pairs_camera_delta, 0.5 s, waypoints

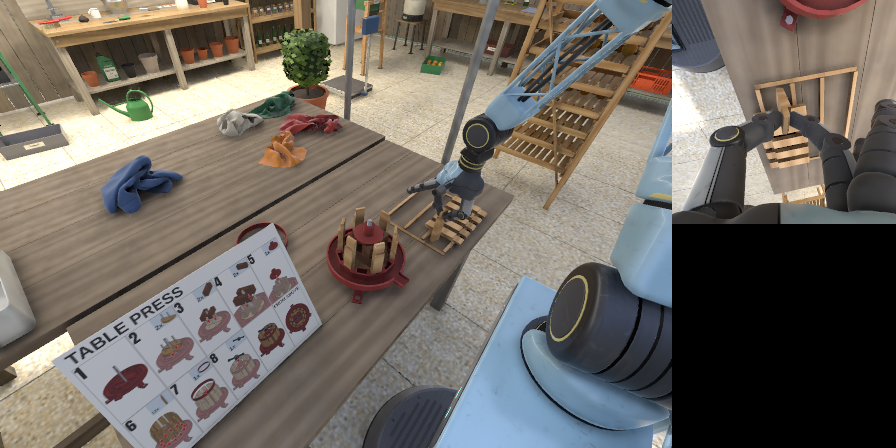R 321 -33 912, -8 64 76, -57 -66 50, 2, tips 0 -13 175, 30 119 162, 0 13 178, -30 116 165. Camera 744, 2 -72 -70

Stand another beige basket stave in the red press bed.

position x=-108 y=-60 z=-39 rotation rx=+0.4 ry=-4.6 rz=-4.6 grip=-2 thumb thumb_x=+0 thumb_y=+27 thumb_z=-15 index index_x=+0 index_y=-13 index_z=+9 middle middle_x=+0 middle_y=-40 middle_z=-25 ring ring_x=+0 ring_y=-13 ring_z=+8
